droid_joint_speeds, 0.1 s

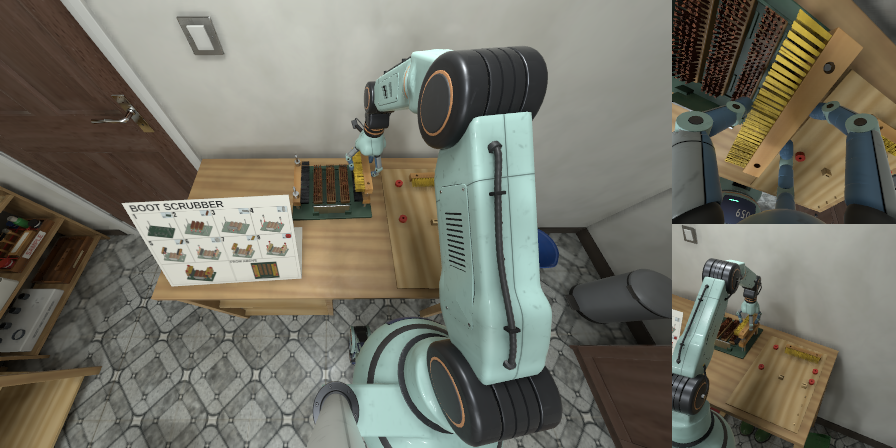R joints -9 44 79 2 52 95, 582 106 140, 0 4 -100, 5 -100 -4, 64, tips 0 -47 147, 32 21 146, -28 20 146. Torso joints 308. Base. Head 0 62. Camera 34 210 741, 47 0 -88, 0 -100 0

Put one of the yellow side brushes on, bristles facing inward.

[0.00, 0.08, 0.04, 0.00, -0.11, 0.00, 0.65, 0.000, 0.000, 0.000, 0.000, 0.000, 0.000, 0.000, 0.000, 0.000, 0.000, 0.000, 0.000, 0.00, 0.00, 0.00]
